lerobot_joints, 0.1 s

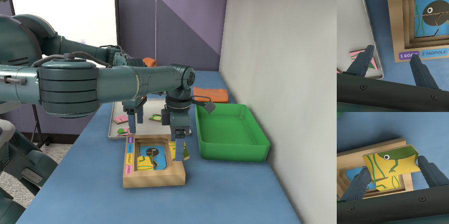R joints 94 26 -102 77 -84 81 50, 540 -130 114, 0 -1 -100, 2 -100 1, 86. L joints 72 26 -79 104 74 -97 57, 420 66 84, 1 0 -100, -31 -95 0, 67. Torso joints 315. Base. Camera 454 -728 498, 9 90 -42, 100 -9 3
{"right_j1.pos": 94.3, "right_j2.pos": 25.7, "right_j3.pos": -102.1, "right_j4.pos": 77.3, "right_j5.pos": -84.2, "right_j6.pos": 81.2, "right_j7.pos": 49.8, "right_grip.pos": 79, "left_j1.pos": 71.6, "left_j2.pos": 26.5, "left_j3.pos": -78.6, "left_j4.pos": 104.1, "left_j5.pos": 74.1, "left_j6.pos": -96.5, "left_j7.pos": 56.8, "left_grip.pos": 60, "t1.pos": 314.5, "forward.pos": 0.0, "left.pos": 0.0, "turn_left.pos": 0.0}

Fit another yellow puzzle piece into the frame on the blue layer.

{"right_j1.pos": 94.2, "right_j2.pos": 23.7, "right_j3.pos": -102.4, "right_j4.pos": 82.2, "right_j5.pos": -85.0, "right_j6.pos": 80.8, "right_j7.pos": 56.6, "right_grip.pos": 70, "left_j1.pos": 70.7, "left_j2.pos": 38.3, "left_j3.pos": -77.4, "left_j4.pos": 111.4, "left_j5.pos": 75.6, "left_j6.pos": -95.7, "left_j7.pos": 44.4, "left_grip.pos": 59, "t1.pos": 314.5, "forward.pos": 0.0, "left.pos": 0.0, "turn_left.pos": 0.0}
